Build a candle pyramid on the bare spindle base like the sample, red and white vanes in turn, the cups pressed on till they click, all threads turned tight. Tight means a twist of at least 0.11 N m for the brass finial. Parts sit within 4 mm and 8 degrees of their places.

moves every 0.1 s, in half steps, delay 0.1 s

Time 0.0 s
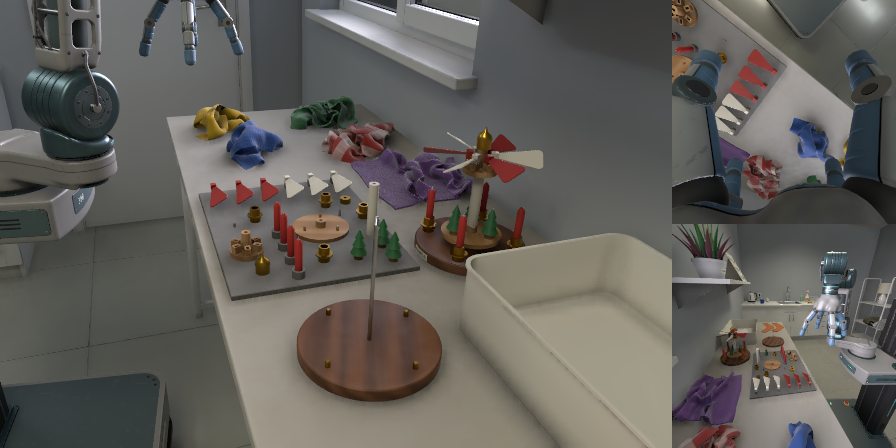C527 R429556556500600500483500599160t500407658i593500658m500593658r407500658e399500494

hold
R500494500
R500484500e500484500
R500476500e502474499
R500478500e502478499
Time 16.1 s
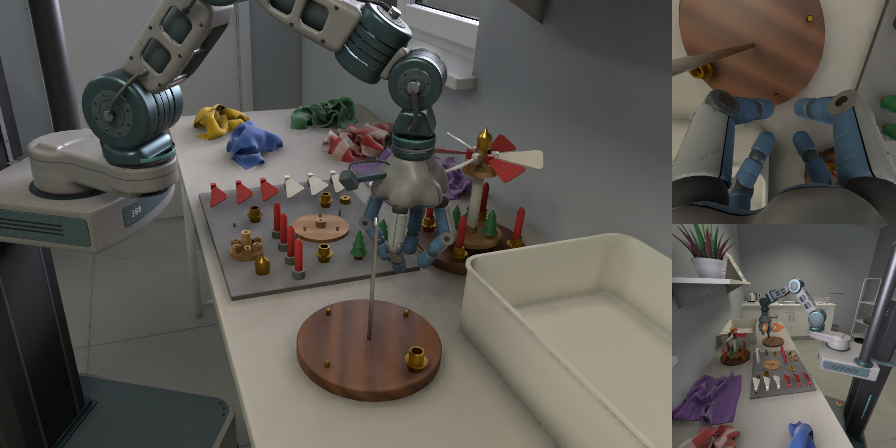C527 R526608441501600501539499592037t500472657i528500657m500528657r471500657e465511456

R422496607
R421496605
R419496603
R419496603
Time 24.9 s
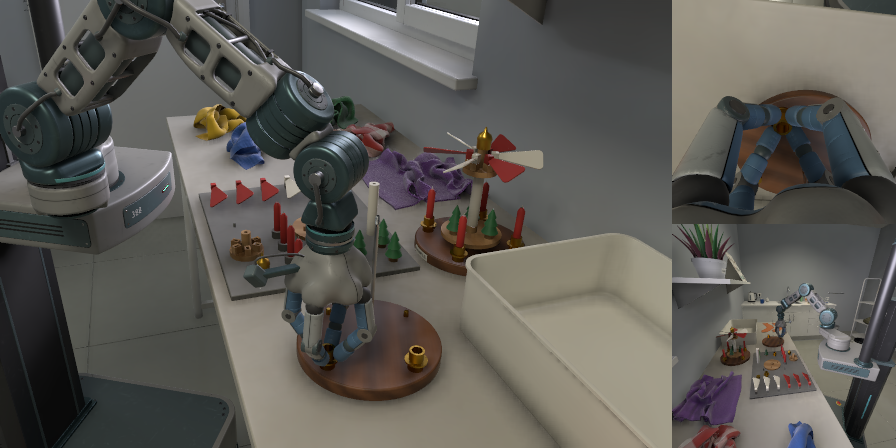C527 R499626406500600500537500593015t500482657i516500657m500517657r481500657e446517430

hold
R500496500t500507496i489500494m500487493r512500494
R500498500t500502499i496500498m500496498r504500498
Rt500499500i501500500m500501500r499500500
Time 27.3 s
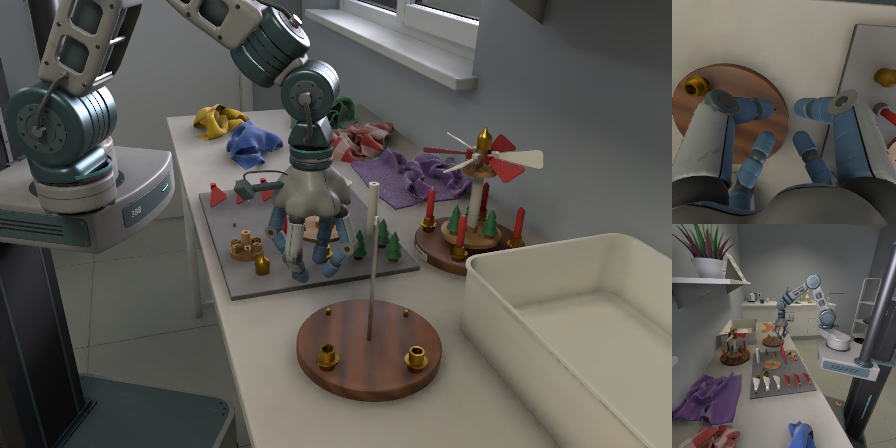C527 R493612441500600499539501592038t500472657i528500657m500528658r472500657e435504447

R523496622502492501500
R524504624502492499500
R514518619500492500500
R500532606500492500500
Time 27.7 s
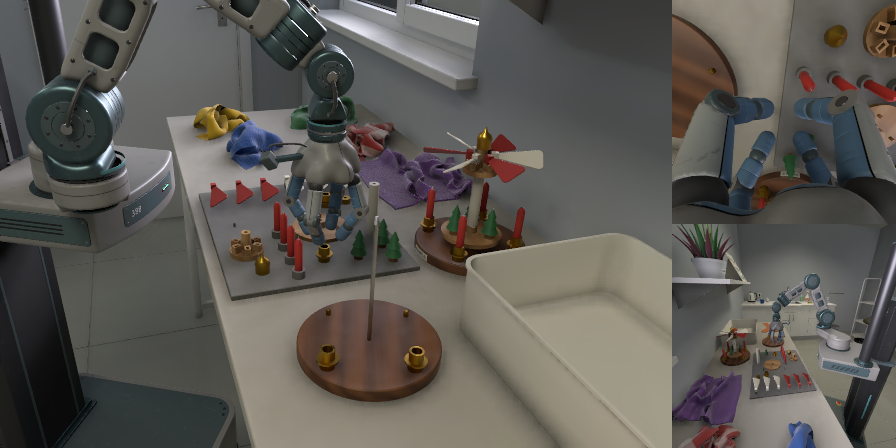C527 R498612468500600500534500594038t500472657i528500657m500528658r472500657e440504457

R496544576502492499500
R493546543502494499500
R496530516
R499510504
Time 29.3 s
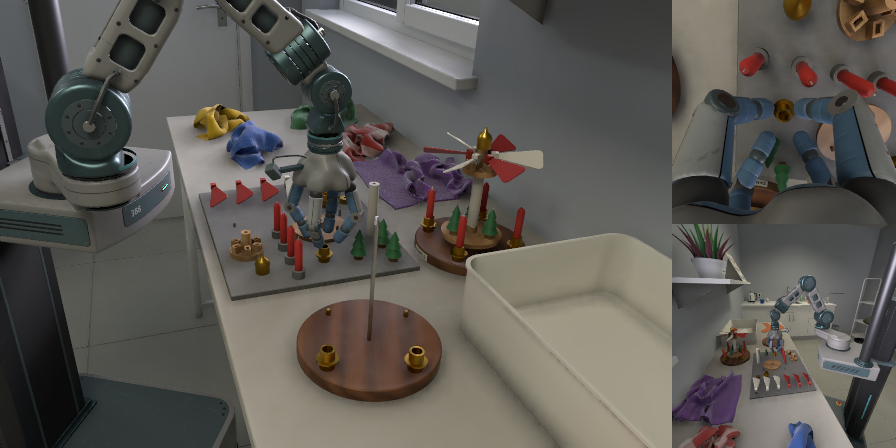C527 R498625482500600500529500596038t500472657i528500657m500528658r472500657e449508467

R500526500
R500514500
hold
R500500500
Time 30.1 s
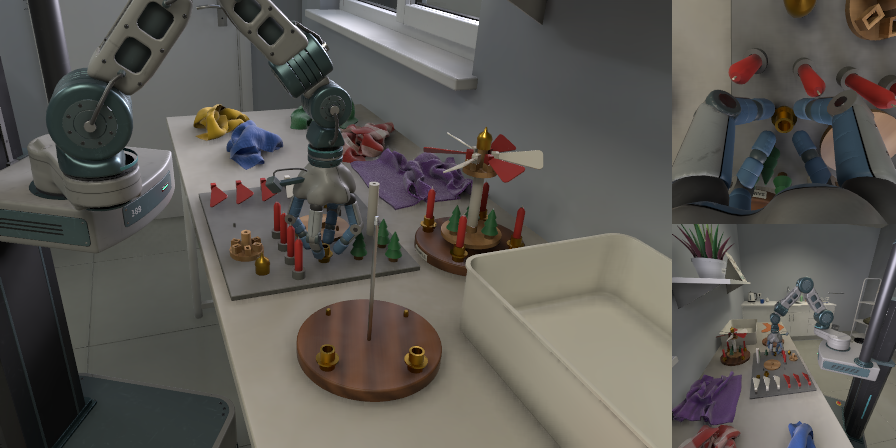C527 R498629482500600500529500596034t500474657i527500657m500526658r474500657e451509468

Rt500504500i496500500m500495500r504500500
Rt500504500i496500500m500495500r504500500
Rt500504500i496500500m500495500
Rt500504500i495500500m500495500r504500500
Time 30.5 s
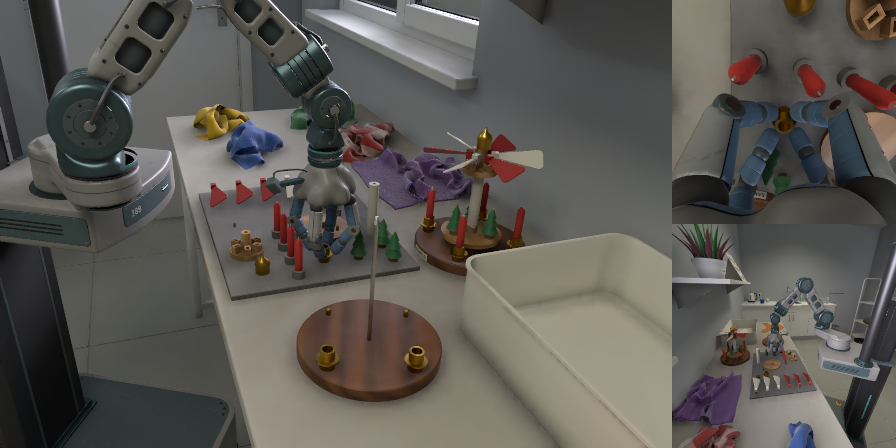C527 R498629482500600500529500596022t500479657i521500657m500520658r479500657e452510468

Rt500504500i495500500m500495499r504500500
Rt500502500i495500500m500499499r504500500
Rt500499500i498500500r499500500
R500502500t500504498i494500497m500492497r506500497
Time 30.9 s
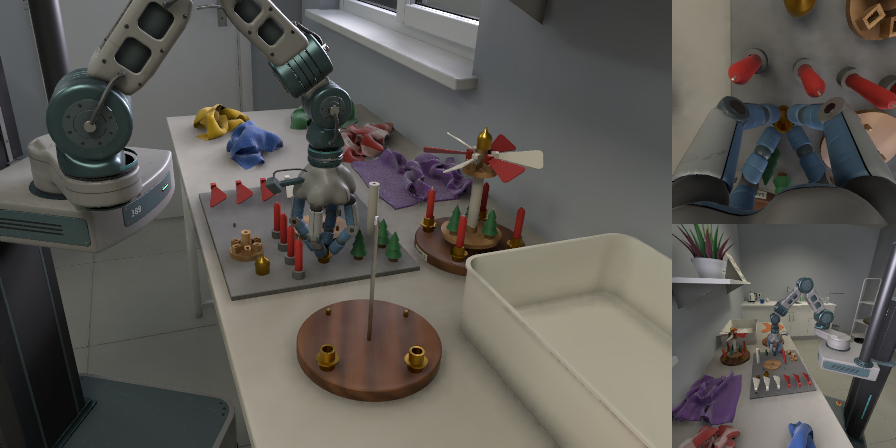C527 R498629482500600500529500596019t500481658i518500658m500519658r481500658e452510468

R502498499t500508496i489500494m500485494r512500494
R505486496500502500500t500511494i484500491m500482491r517500491
R512470490500504500500t500511495i485500492
R527458470500506500500r516500492
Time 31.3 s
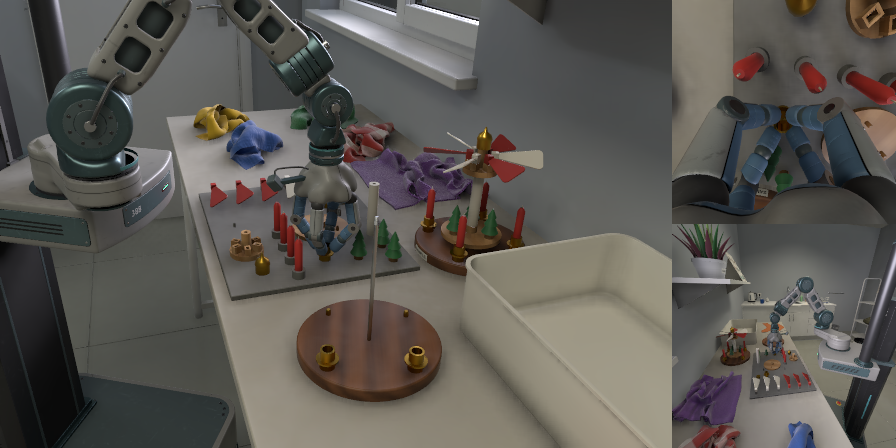C527 R498627482500600500530500595015t500482656i516500657m500517657r482500657e451509468

R542452443500510500500
R556460416500512500500
R565470399500510500500
R570478393500510500500
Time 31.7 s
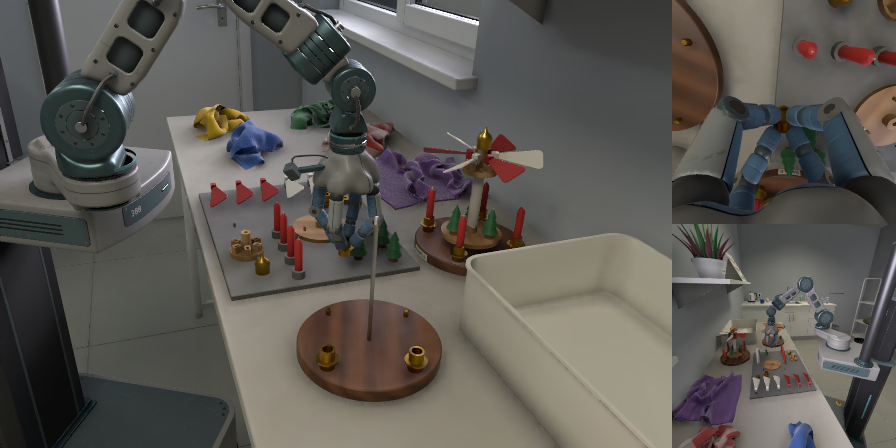C527 R510617465500600500537500593015t500482657i516500657m500516657r482500657e452509459

R571482391500510500500
R570490393500510500500
R566500401499508498500e542546457
R550516424498506499500e535546468
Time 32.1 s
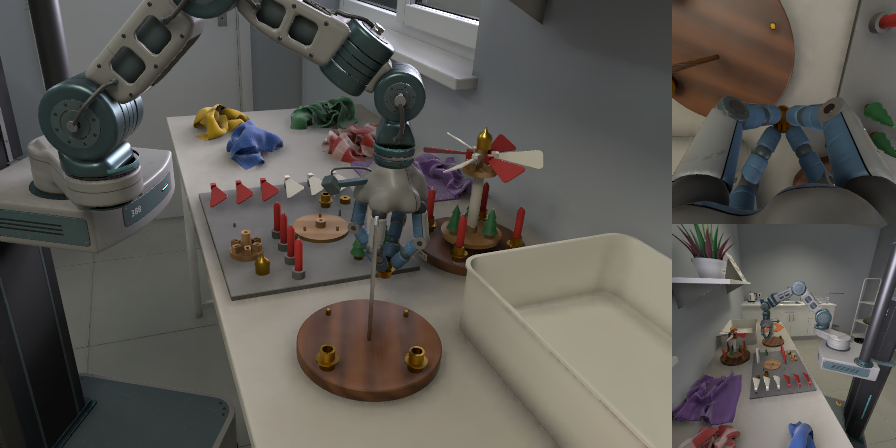C527 R525615442500600501544499590015t500482657i516500657m500516657r482500657e462517450

R531526448498506499500
R516520477
hold
R500500500499500498500
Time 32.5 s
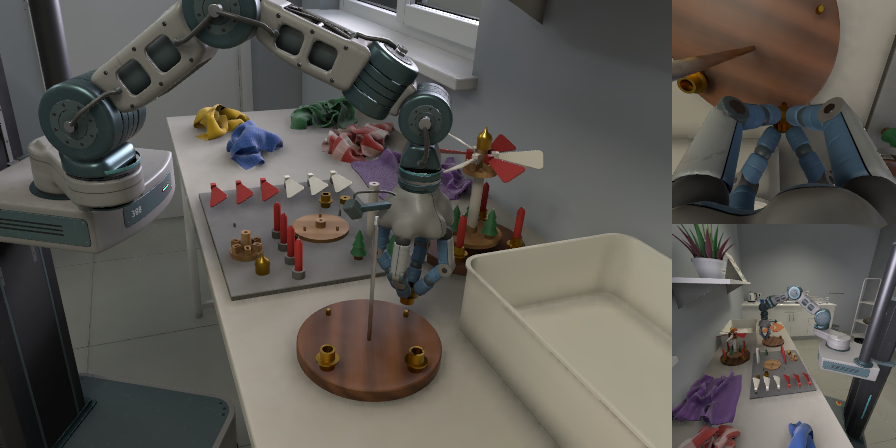C527 R530619435500600500546500589015t500482657i516500657m500516657r482500657e466522447

hold
R498502501
R499512502
R499524504
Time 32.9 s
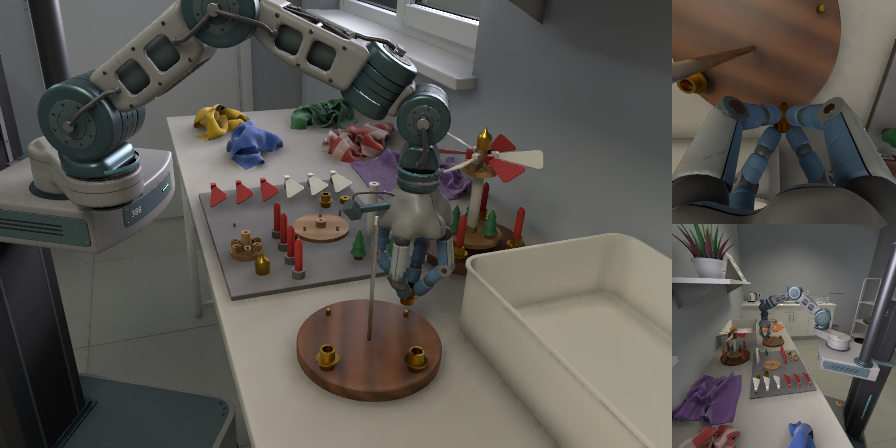C527 R529620435500600500546500589015t500482657i516500657m500516657r482500657e466523447

R501526502501500498500
R500518500
R500514500m499484492r516499492
R501516502
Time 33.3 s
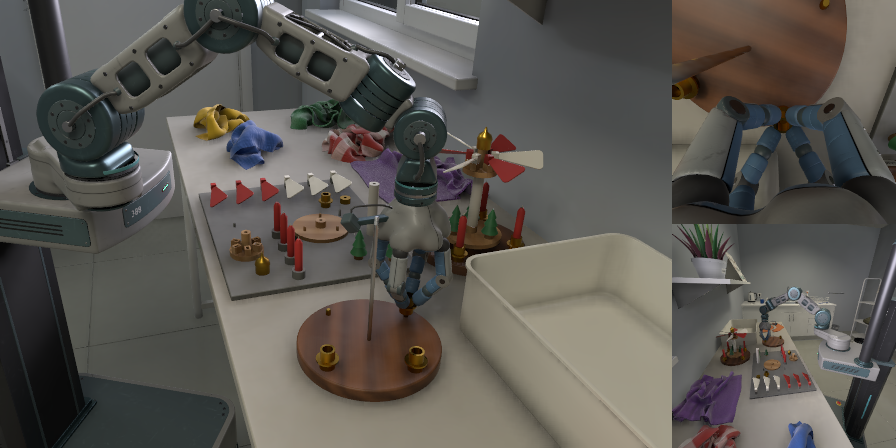C527 R530624435501600501546499589015t500482657i516500657m500516657r482500657e466524446

R500522500
R499524498i486499492m499484491r516499492
R498532501i486499492m499484491r515499492
R500538500
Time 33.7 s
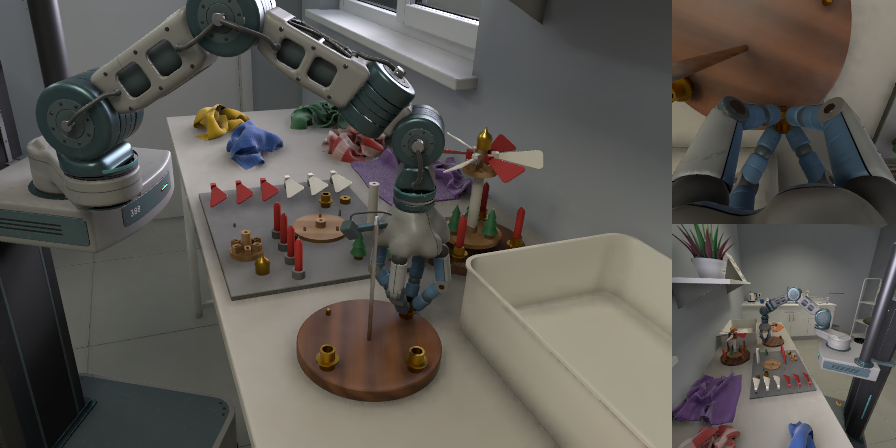C527 R530627435502600501546498589015t500482657i516500656m500516657r482500656e467525446

R500520500
R500502500
R500492500
R500486500
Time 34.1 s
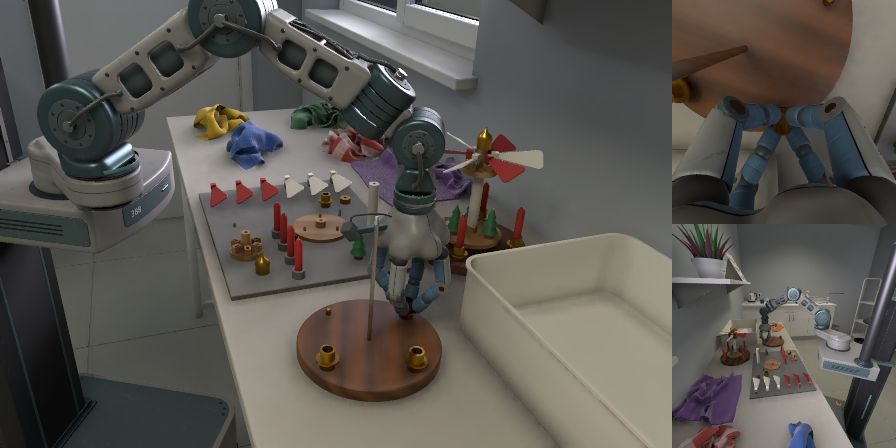C527 R530627435501600501546499589015t500482657i516500656m500516657r482500656e467525446

R500484500
R500486500
hold
hold
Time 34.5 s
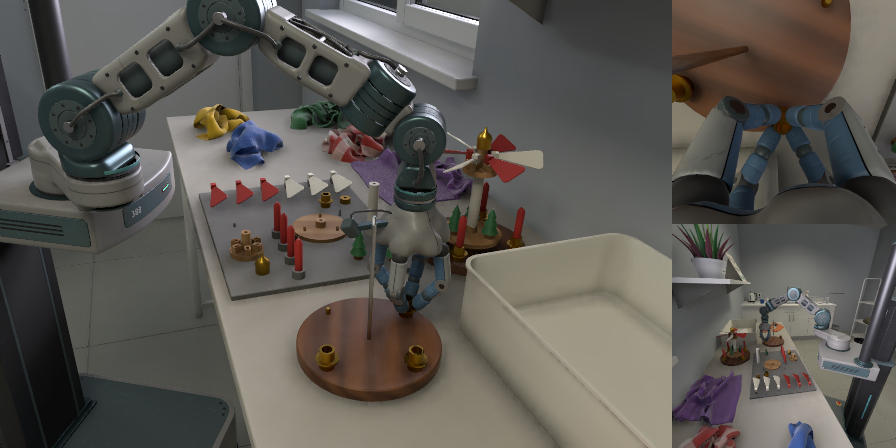C527 R529626435501600501546499589015t500482657i516500656m500516657r481500657e467525446

R500496500t500508496i489500495m500488494r512500495
Rt500503499i496500498m500496498r504500498
R500496500t500499500i501500500m500501500r499500500
Rt500497500i503500500m500503500r497500500
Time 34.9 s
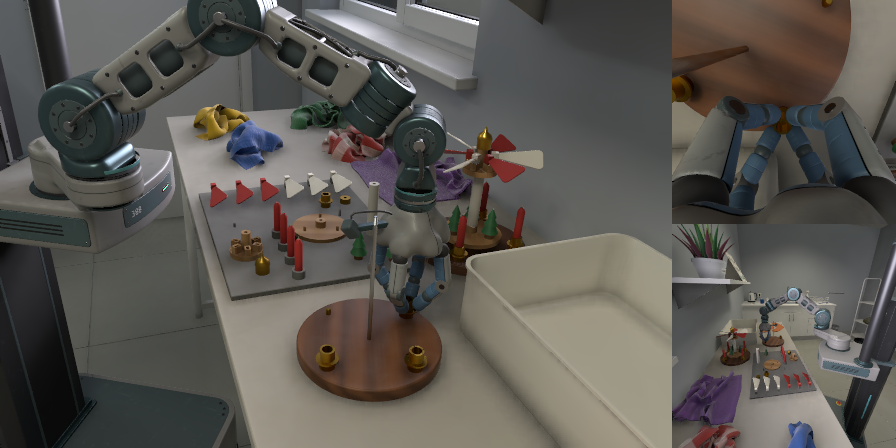C527 R530626435501600501546499589018t500481657i517500656m500518657r480500657e467525446

Rt500495500i505500500m500505500r495500500
Rt500492500i509500500m500509500r492500500
Rt500494500r495500500
Ri505500501r497500500
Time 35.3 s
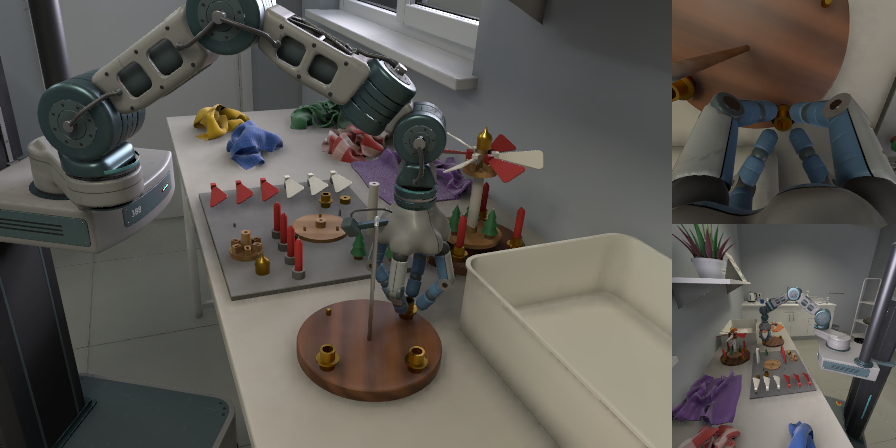C527 R530625435502600501546499589033t500474657i525500656m500525657r474500657e467524446

R498502501
Ri501500501
R498502501
hold
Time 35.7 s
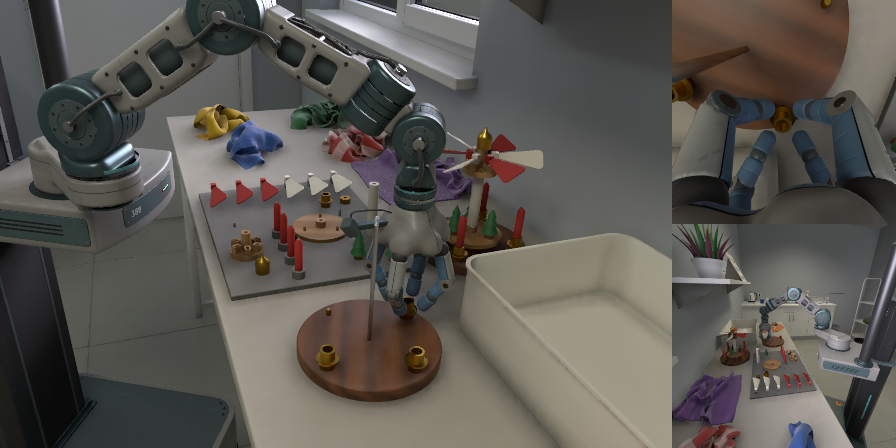C527 R529625435501600501546499589036t500473657i527500658m500527657r473500657e467524446

hold
hold
R501482502t500499500i501500500m500501500r499500500
R497464505
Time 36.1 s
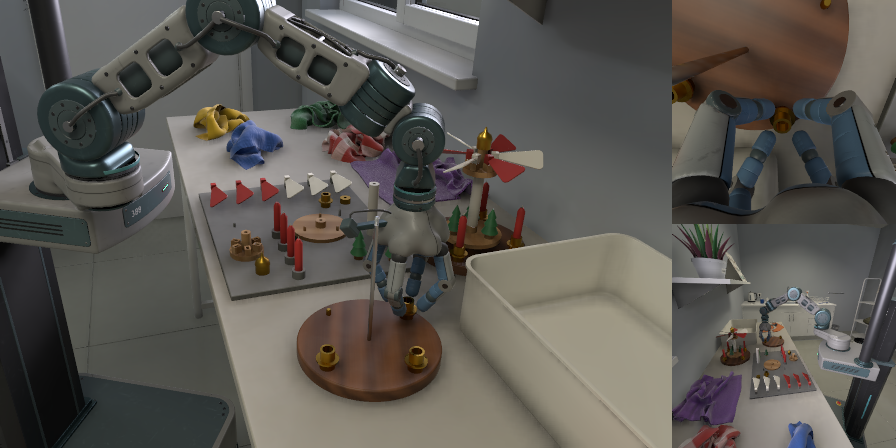C527 R529625435501600501546499589036t500473657i527500658m500527657r473500657e467524446

R489458522501502502500r499500500
R481458545
R469464577
R457470601
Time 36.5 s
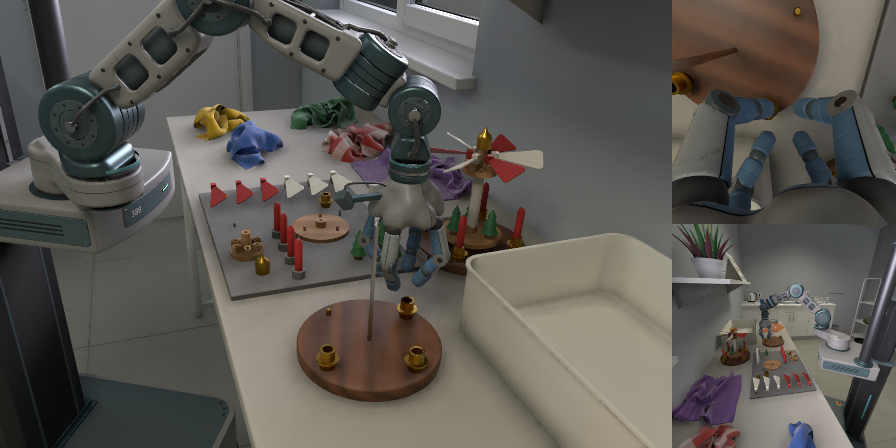C527 R525616445501600501547499588037t500472657i528500658m500528657r472500657e461517451

R452478617
R451484624
R452488625
R450490628501498502500
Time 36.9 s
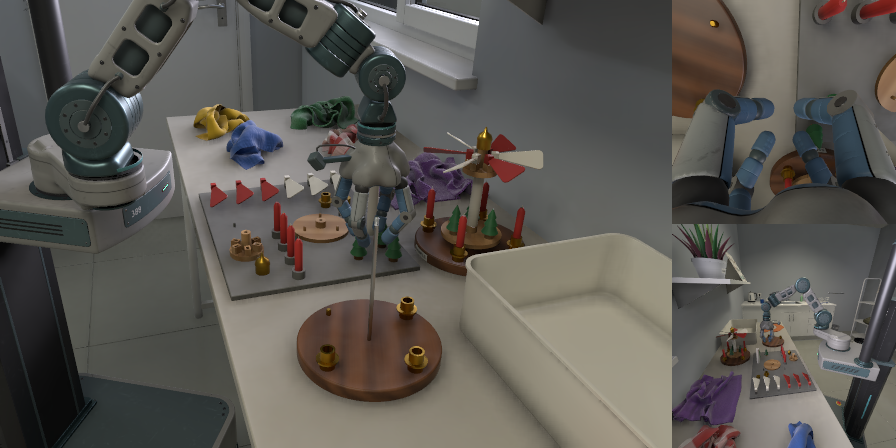C527 R515612471501600501547499588037t500472657i528500658m500528657r472500657e453508463

R452492627e478488550
R454496627
R458500626
R463502630500498500500
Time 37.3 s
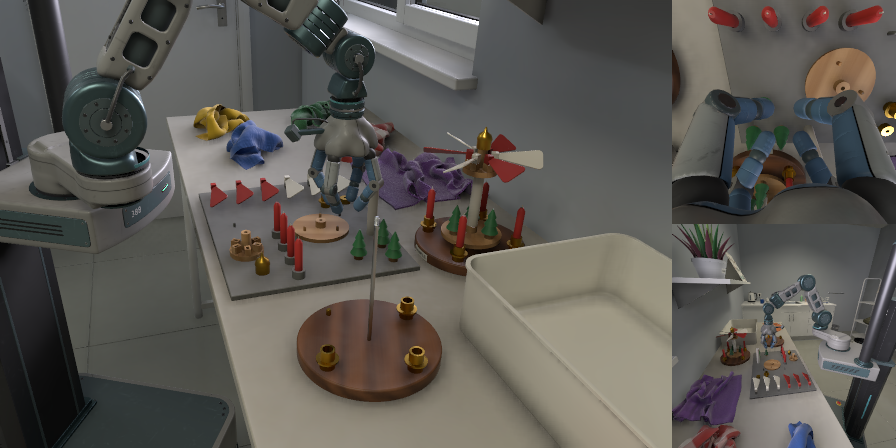C527 R506611495501600500546499589037t500472657i528500658m500528657r472500657e449506471

R470508633
R476514631501498502500
R484522629501498502500
R490530621500496500500
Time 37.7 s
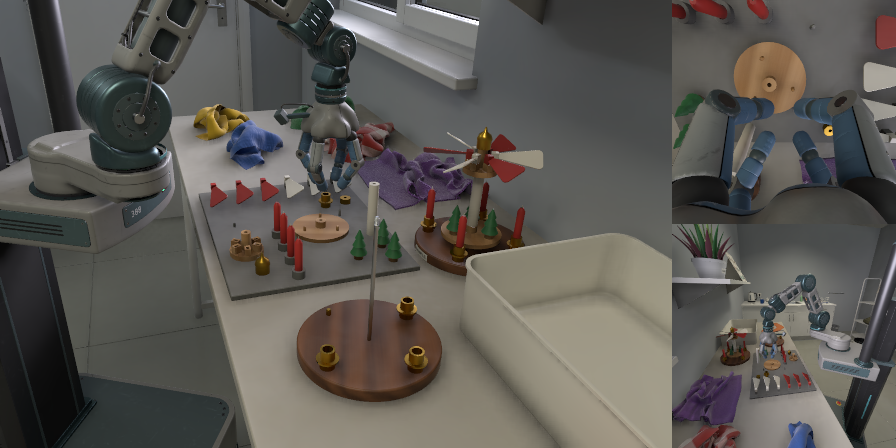C527 R499614527500600500545500589037t500472657i528500658m500528657r472500657e452508490

R494540591
R497544555
R498528523
hold
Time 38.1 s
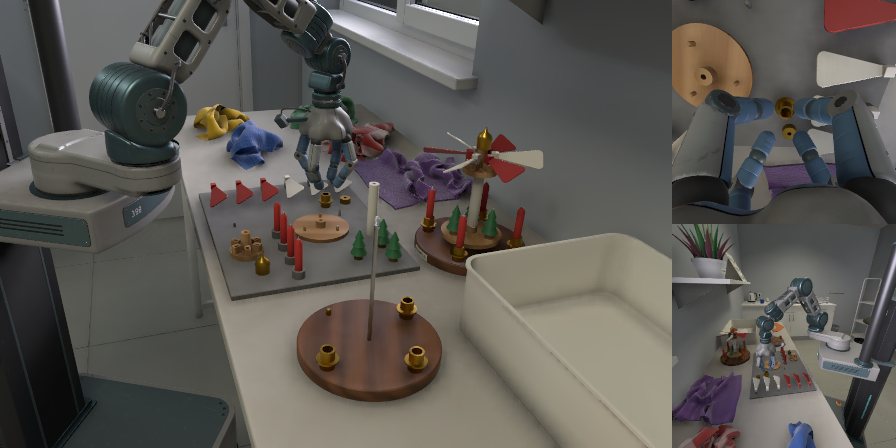C527 R498621541500600499544501590037t500472657i528500658m500528657r472500657e456512501

R500500500
hold
hold
hold
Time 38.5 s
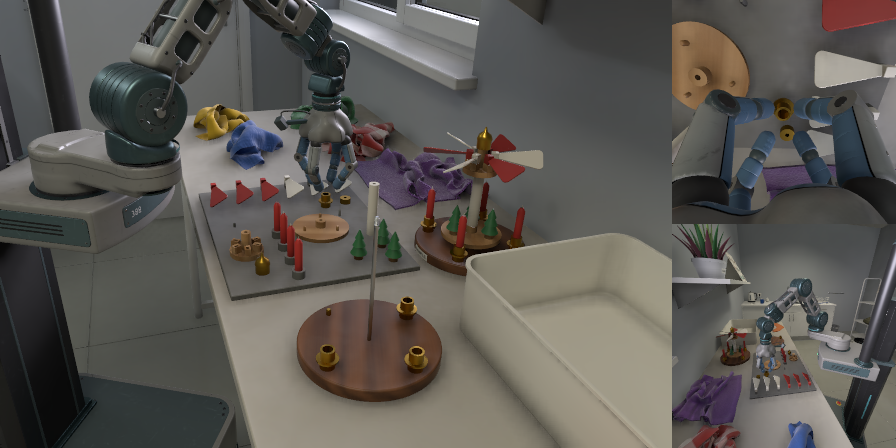C527 R498622541500600500544500590037t500472657i528500658m500528657r472500657e457513502

R501498498
R502496499
hold
R500500500
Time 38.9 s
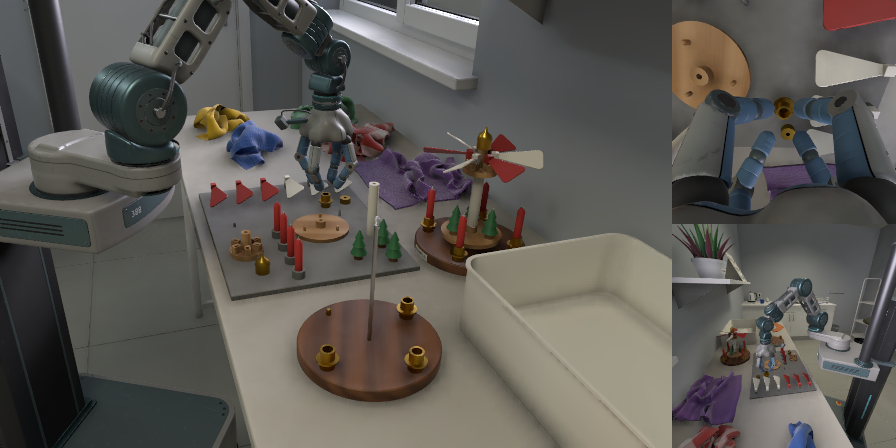C527 R498621541500600500544500590037t500472657i528500658m500528657r472500657e457512501

hold
hold
R500516500
R500534500e510520508
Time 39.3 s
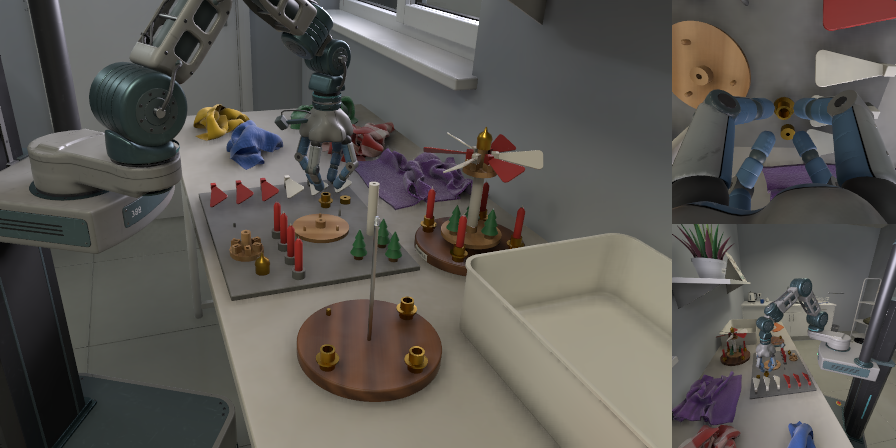C527 R498623541501600500544500590037t500472657i528500658m500528657r472500657e457513502

R500536500e510522508
R499526498
R500514500
hold
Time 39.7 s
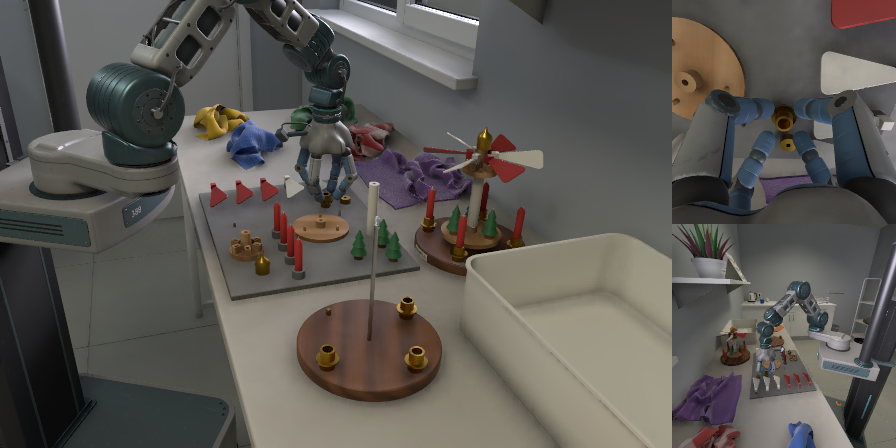C527 R498629541500600500544500590037t500472657i528500658m500528657r472500657e459516503

R500500500
hold
Rt500504500i495500500m500495500r504500500
hold
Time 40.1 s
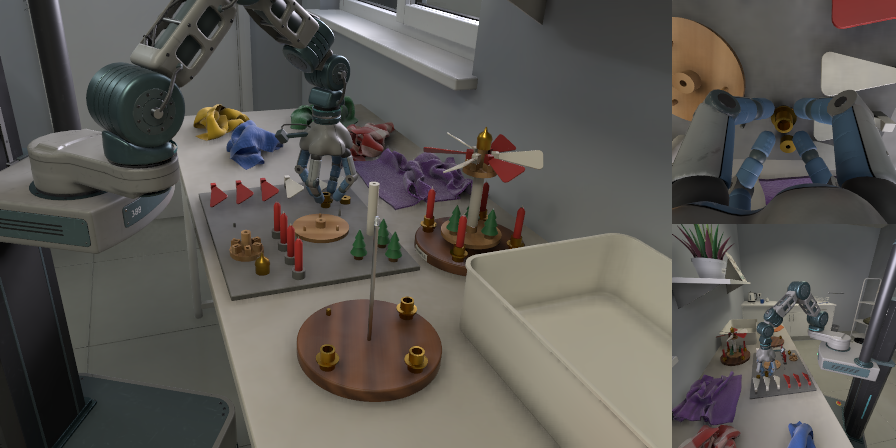C527 R498629541500600500544500590036t500473657i527500658m500528657r473500657e459516503

R500502500t500504500i495500500m500495500r504500500
Rt500504500i495500500m500495500r504500500
Rt500504500i495500500m500495500r504500500
Rt500504500i495500500m500495500r504500500
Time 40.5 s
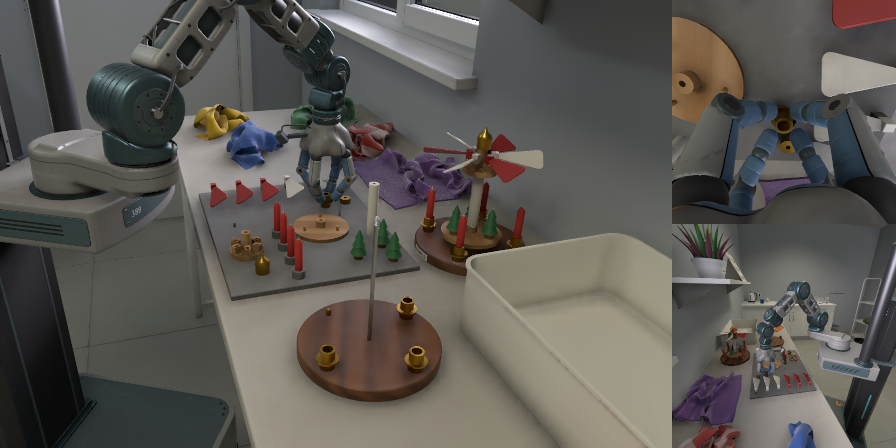C527 R498629541500600500544500590024t500478657i521500658m500521658r478500657e459517503

Rt500505500i494500500m500495500r504500500
Rt500505500i494500500m500495500r504500500
Rt500502500i497500500m500499500r505500500
Rt500502498i495500497m500495497r504500498
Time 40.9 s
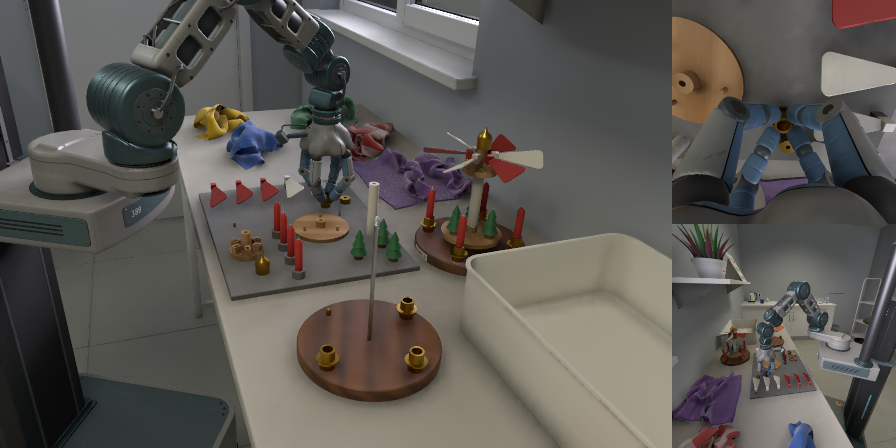C527 R498629541500600500544500590018t500482658i517500659m500518658r481500658e459516503

Rt500506496i489500493m500488493r510500494
Rt500510494i483500490m500482490r516500491
Rt500510495i483500491
R499494498
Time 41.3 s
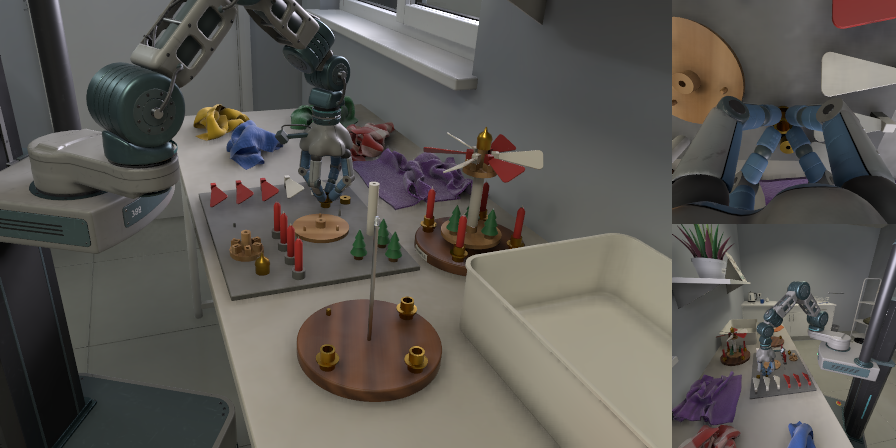C527 R498629541500600500544500590015t500483656i516500657m500517657r482500657e459517503

R498482494m500484492
R498468478
R498460457
R497460428501502502500
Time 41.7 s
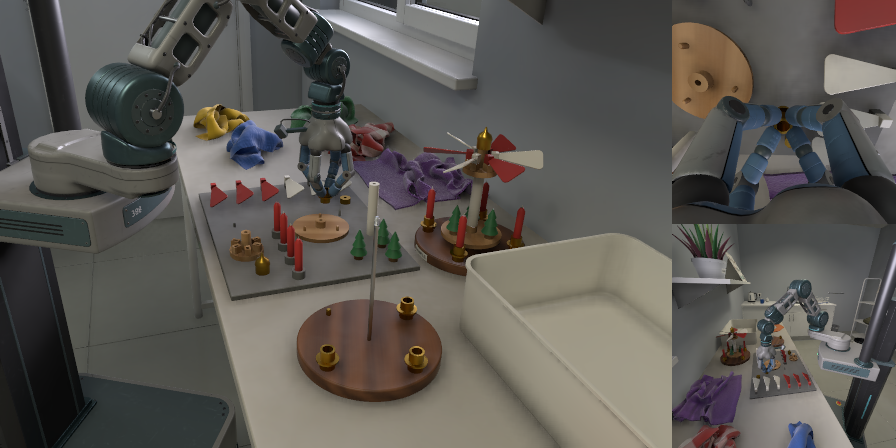C527 R498624538501600500544500590015t500483656i516500657m500517657r482500657e457514501

R496462402
R497468383500502500500
R499476378
R501482377498502501500
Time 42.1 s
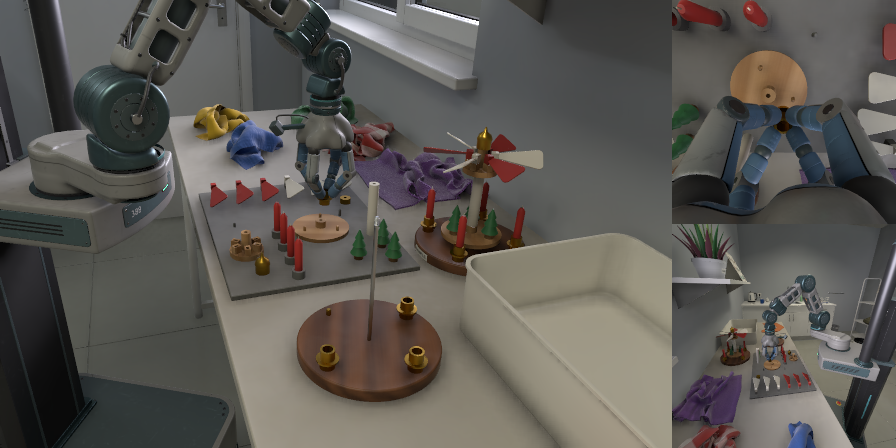C527 R498616513501600501545499589015t500483656i516500657m500517657r482500657e450506482

R505486376
R507488376
R507490376
R507492376
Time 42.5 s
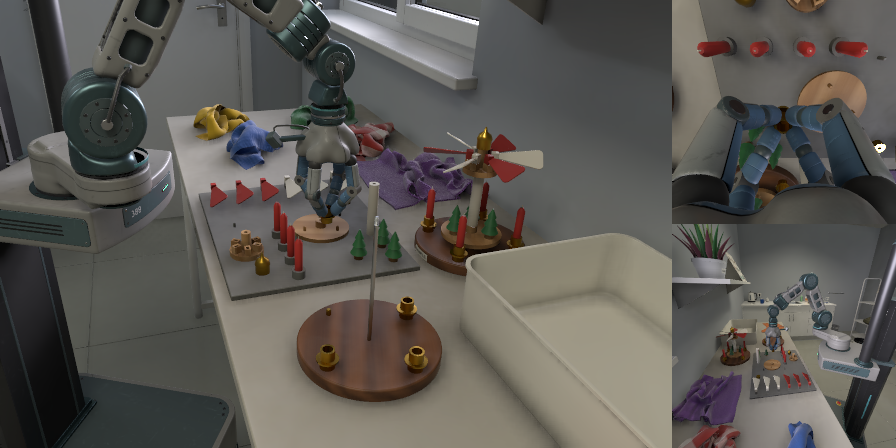C527 R499614489500600500546500589015t500483656i516500657m500517657r482500657e446504471

R507492376
R505494374
R501498375e484510442
R499504378500498500500e491512444
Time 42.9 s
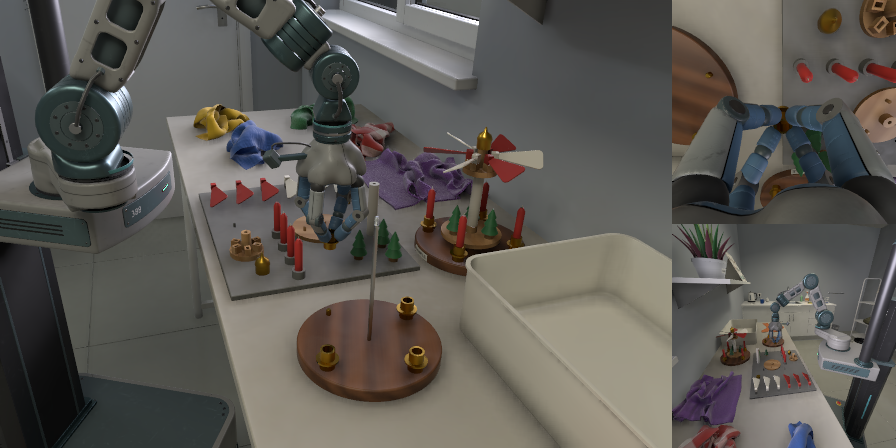C527 R500612459500600500546500589015t500483656i516500657m500517657r482500657e442505455

R496510381e496512449
R498520401
R498532432498500499500
R498530463
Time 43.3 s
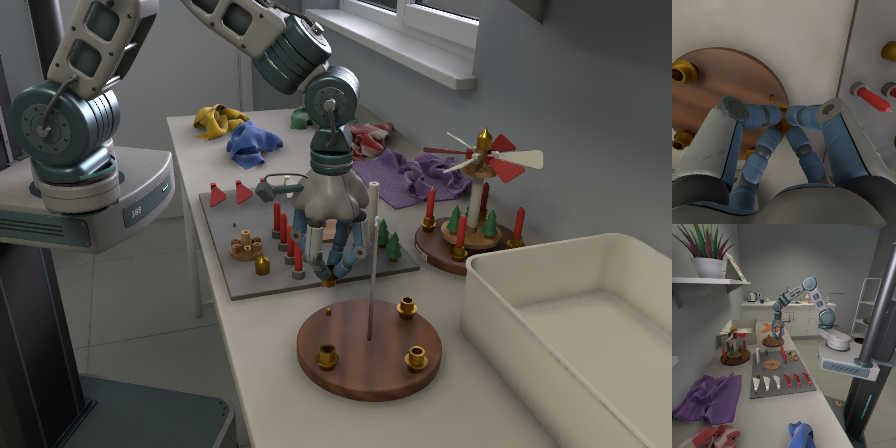C527 R499617437500600501545500589015t500483656i516500657m500517657r482500657e442508446

R501516487
hold
hold
hold
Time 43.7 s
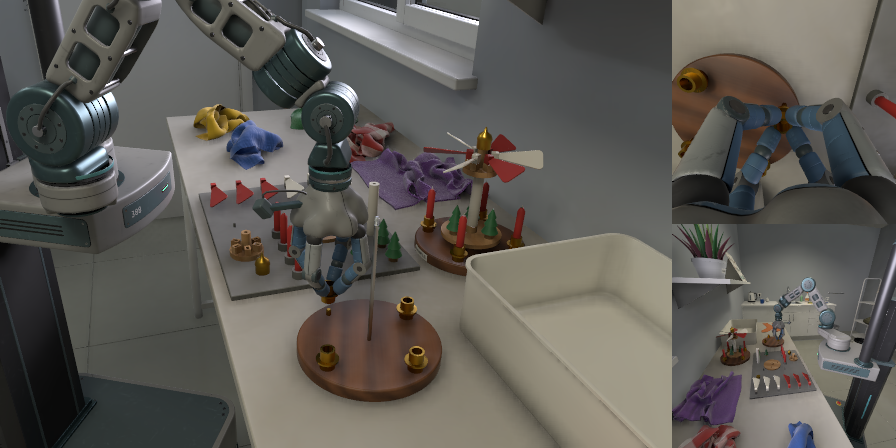C527 R499619436500600500545500589015t500483656i516500657m500517657r482500657e443509445

hold
hold
R501500502
hold
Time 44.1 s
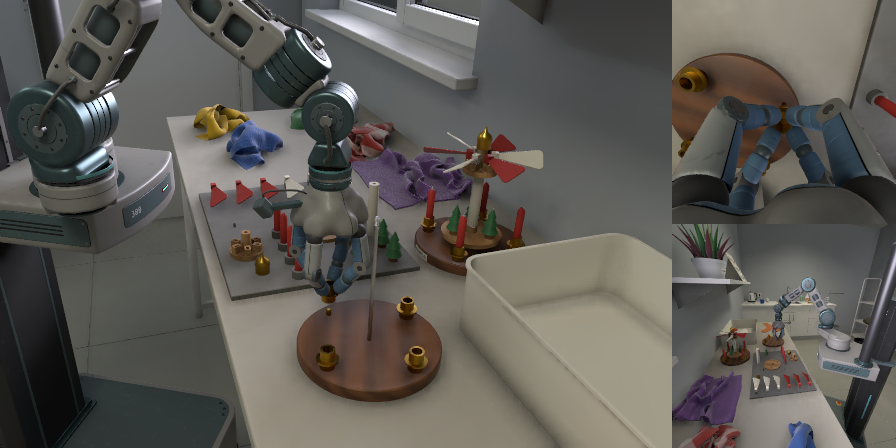C527 R499619436500600500545500589015t500483656i516500657m500517657r482500657e443509445

hold
hold
R500512500502500499500
R500524500504500499500
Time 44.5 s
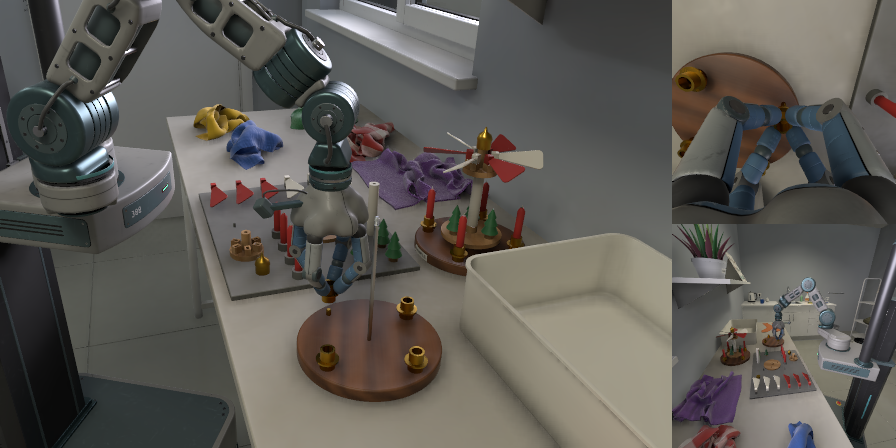C527 R499620436501600500545500590015t500483656i516500657m500517657r482500657e444509445

R500526500
R498520501t500508496r516500491
R499514502
R500516500
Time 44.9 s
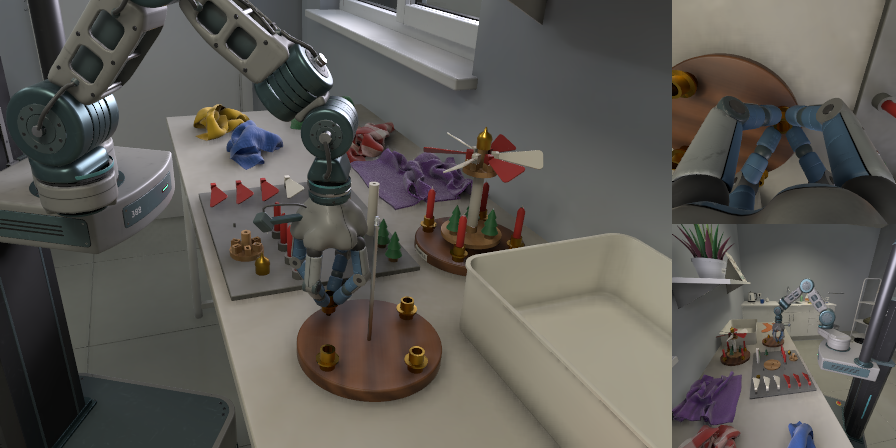C527 R499625436501600501545498589015t500483656i516500657m500517657r482500656e446511444

R500520500
R500524500
R498532501
R500536500t500509496r515500493
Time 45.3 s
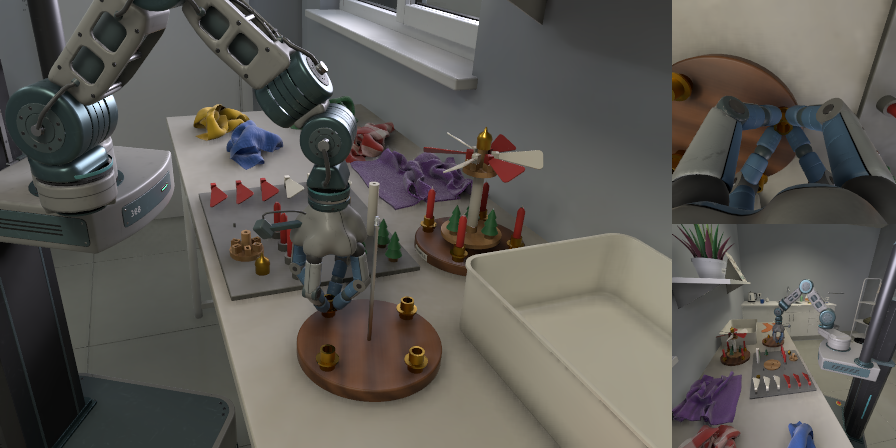C527 R499627436502600501545498589015t500483656i516500657m500516657r482500656e448512444

R500518500
R500504500
R498492501
R498486501
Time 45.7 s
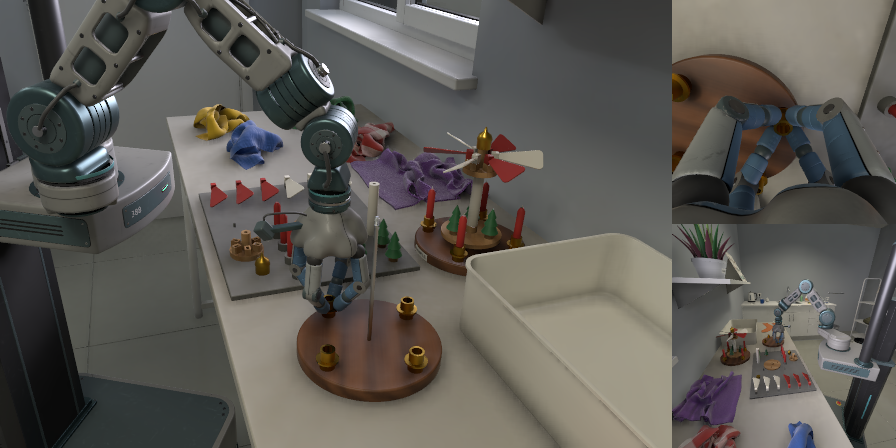C527 R499627436501600501545498589015t500483656i516500657m500517657r482500657e447512444

R498486501
hold
hold
hold
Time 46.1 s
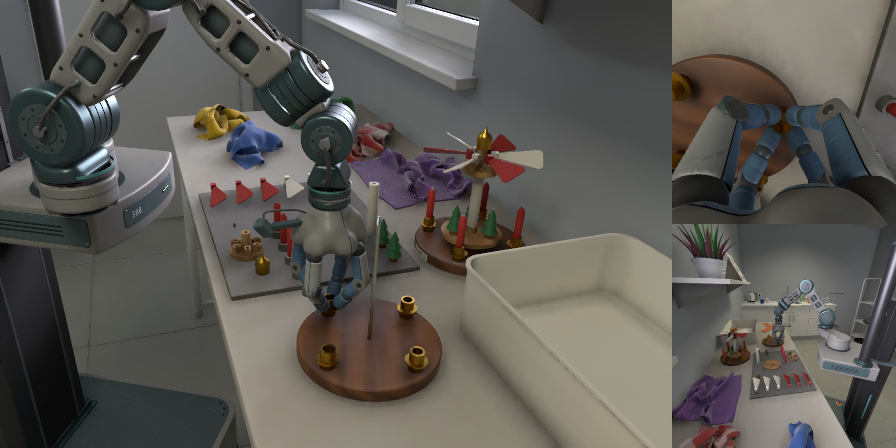C527 R499626436501600501545498589015t500482656i516500657m500517657r482500657e447511444

R499494502t500505498i492500496m500492496r508500496
R501496502t500499500i499500500m500499500r499500500
Rt500498500i502500500m500502500r498500500
Rt500496500i504500500m500504500r496500500
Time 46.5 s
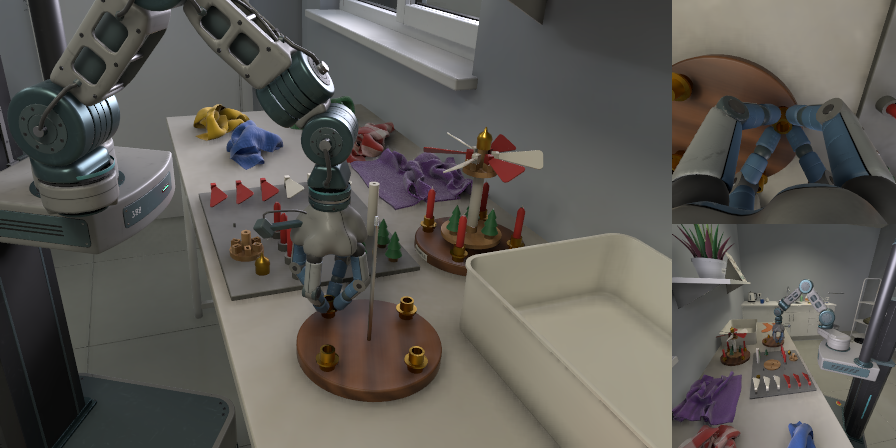C527 R499626436501600501545498589018t500480657i518500658m500518658r480500657e447511444

Rt500492500i510500499m500510499r492500500
Rt500492500i510500499m500509500r494500500
Rt500496500i507500500r496500500
hold
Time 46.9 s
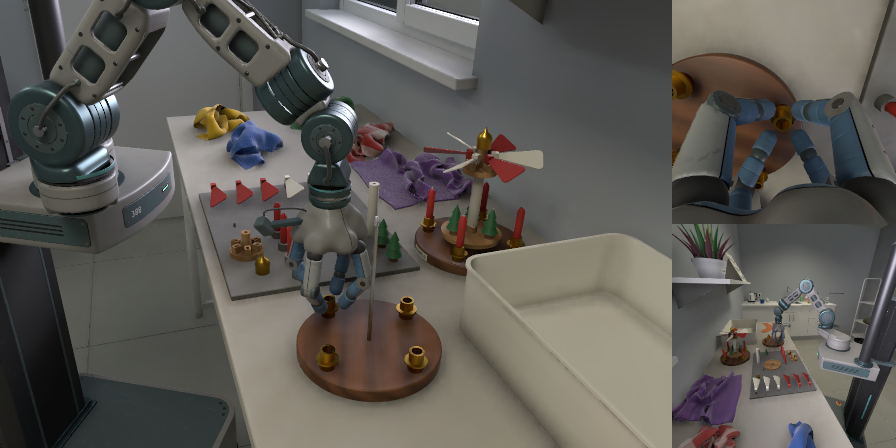C527 R499625436501600501545498589034t500473657i526500657m500526657r474500657e447511444

R498502499
hold
hold
Rt500500501
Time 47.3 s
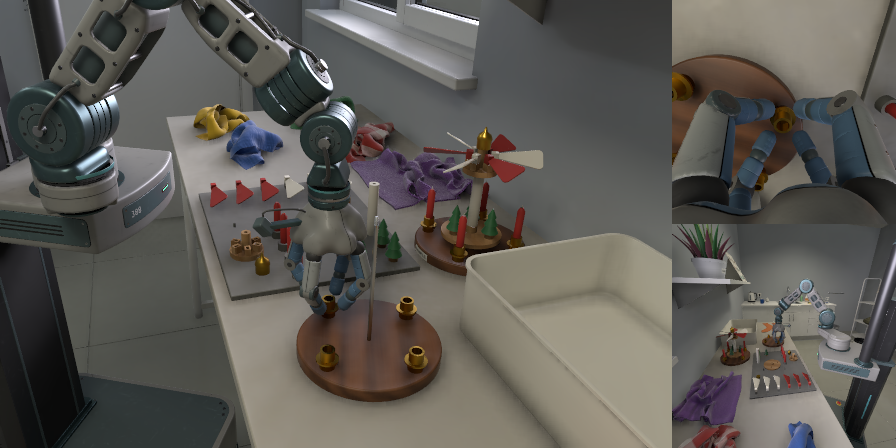C527 R499626436501600501545498589036t500473657i528500657m500527658r473500657e447511444

hold
hold
R501482502t500498500i502500500m500502500r497500500
R500464508
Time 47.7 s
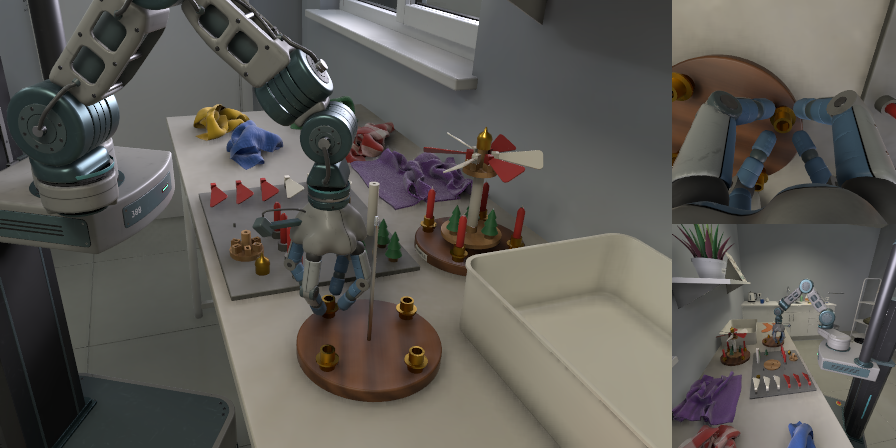C527 R499624436501600501545498589036t500472658i528500657m500528658r473500657e446510444

R504454538500504500500
R508452573500508500500
R511462607498510501500
R510474626498512501500
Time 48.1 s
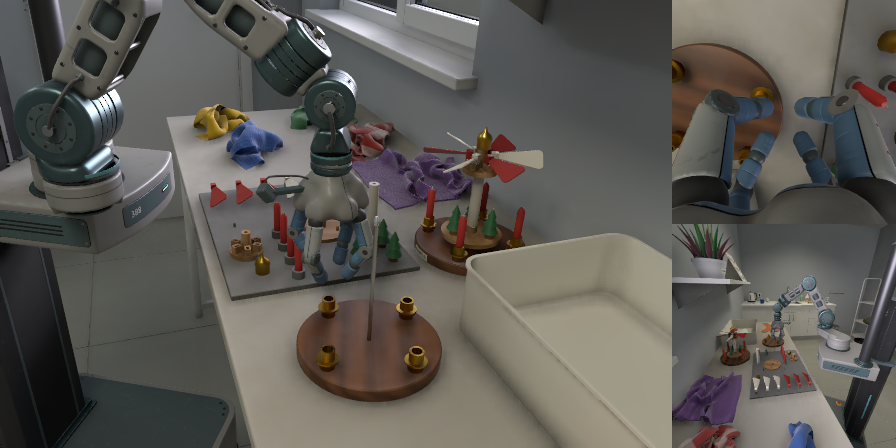C527 R500615447501600501548498588039t500471658i529500657m500529658r470500657e443507449

R508484635501514502500
R504490636501514502500e511498555
R502494636500512500500
R498496635502512499500
